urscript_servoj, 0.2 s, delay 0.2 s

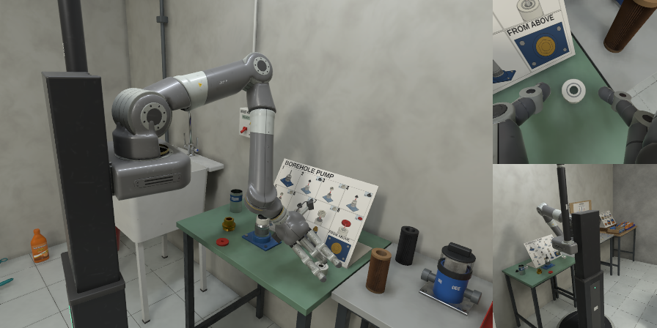R joints -10 69 -27 129 15 -65 141, 537 -202 78, 63 -30 -71, -39 -92 4, 70, tips 0 -48 176, 30 125 157, 0 45 178, -30 125 157. Torso joints 937. Base. Camera -174 -838 659, 53 79 -30, 84 -55 4
servoj([-0.1823, 1.2111, -0.4792, 2.2511, 0.2646, -1.1331, 2.4589])
rq_move(138)
set_thumb([0.000, -0.048, 0.176])
set_index([0.030, 0.125, 0.157])
set_middle([0.000, 0.045, 0.178])
set_ring([-0.030, 0.125, 0.157])
set_torso([0.937])
set_base([0.000, 0.000, 0.0000])

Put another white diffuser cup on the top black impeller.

servoj([-0.1666, 1.2440, -0.4728, 2.2037, 0.2609, -1.1161, 2.4549])
rq_move(145)
set_thumb([0.000, -0.045, 0.175])
set_index([0.030, 0.124, 0.158])
set_middle([0.000, 0.041, 0.178])
set_ring([-0.030, 0.124, 0.158])
set_base([0.000, 0.000, -0.0002])
